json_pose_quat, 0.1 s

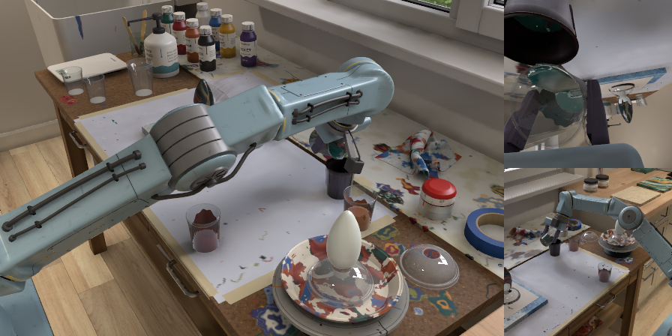R 743 7 103, 1 53 -85, -100 0 -1, 54. Base. Camera 166 -647 604, 45 71 -54, 84 -55 -2
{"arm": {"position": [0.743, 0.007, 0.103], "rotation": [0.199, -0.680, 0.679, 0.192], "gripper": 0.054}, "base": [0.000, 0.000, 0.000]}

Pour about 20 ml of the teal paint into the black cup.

{"arm": {"position": [0.743, 0.013, 0.102], "rotation": [0.144, -0.693, 0.693, 0.140], "gripper": 0.050}}
